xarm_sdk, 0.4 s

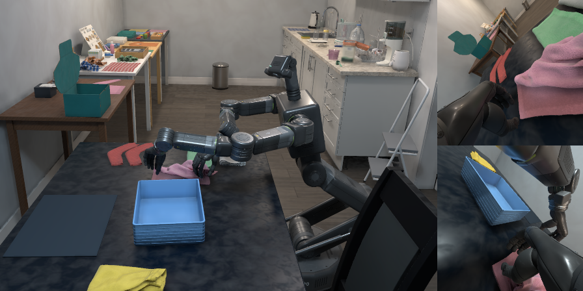R 501 301 813, 14 10 -98, 77 61 18, 32, tips 15 25 123, 21 71 125, 4 73 125, -13 73 122, -28 76 109. L 715 292 830, 17 -3 -98, -34 94 -9, 29, tips 15 -25 124, 21 -69 126, 4 -69 125, -12 -70 122, -28 -71 109. Base. Camera 481 2012 1632, -2 -93 -37, -100 1 2
right.set_servo_cartesian([500.7, 301.1, 813.3, 169.9, 0.6, 128.1])
right.set_gripper_position(280)
right.move_thumb(15.2, 25.2, 123.2)
right.move_index(20.9, 70.9, 125.0)
right.move_middle(3.8, 72.8, 124.8)
right.move_ring(-12.7, 73.1, 121.6)
right.move_little(-27.9, 75.6, 109.5)
left.set_servo_cartesian([714.7, 292.1, 830.2, -174.8, 8.7, -159.3])
left.set_gripper_position(254)
left.move_thumb(14.8, -25.1, 124.2)
left.move_index(20.9, -68.7, 125.6)
left.move_middle(3.7, -68.9, 125.4)
left.move_ring(-12.5, -69.6, 121.7)
left.move_little(-27.5, -71.5, 109.4)
base.move(0.0, 0.0, 0.0)

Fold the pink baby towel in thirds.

right.set_servo_cartesian([501.4, 295.7, 814.1, 169.9, 0.6, 128.1])
right.set_gripper_position(324)
right.move_thumb(15.1, 20.7, 124.1)
right.move_index(20.8, 72.4, 124.9)
right.move_middle(3.8, 72.4, 125.7)
right.move_ring(-12.7, 72.9, 121.6)
right.move_little(-27.9, 76.1, 109.6)
left.set_servo_cartesian([714.9, 285.8, 830.2, -174.7, 8.8, -159.3])
left.set_gripper_position(255)
left.move_thumb(15.0, -25.0, 124.3)
left.move_middle(3.7, -68.4, 125.5)
left.move_ring(-12.5, -69.0, 121.6)
left.move_little(-27.5, -71.0, 109.4)
base.move(0.4, 0.8, 0.2)
